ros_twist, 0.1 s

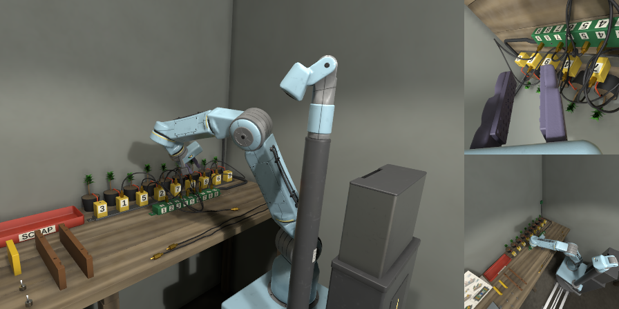R 485 108 202, 8 -63 -77, 33 74 -58, 24. Base. Camera -342 725 510, 68 -69 -23, -70 -71 5

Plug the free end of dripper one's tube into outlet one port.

twist: {linear: {x: -0.014, y: -0.204, z: -0.042}, angular: {x: 0.21, y: -0.74, z: -1.36}}
gripper: {position: 0.024}
cmd_vel: {linear: {x: 0.000, y: 0.000}, angular: {z: 0.00}}
